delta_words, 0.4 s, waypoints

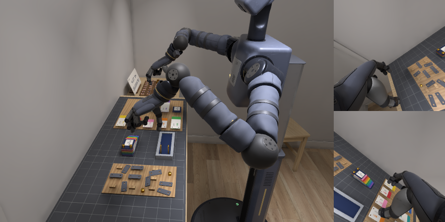R -38 457 1176, 0 100 0, -100 0 3, 71, tips 15 4 124, 24 89 125, 6 91 125, -10 40 66, -21 39 59. L -70 440 707, 0 100 0, 100 0 -3, 71, tips 15 -4 124, 24 -89 125, 6 -91 125, -10 -40 67, -21 -39 60. Base. Camera 802, 0 47 88, 100 0 0

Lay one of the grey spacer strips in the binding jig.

R right 10 down 97 away 117 cw 1 close 6t500502500i500499500m500498500r500500500l500500500 L left 24 down 134 away 70 cw 1 close 4t500498500i500501500m500502500r500500499l501500500 B500500500
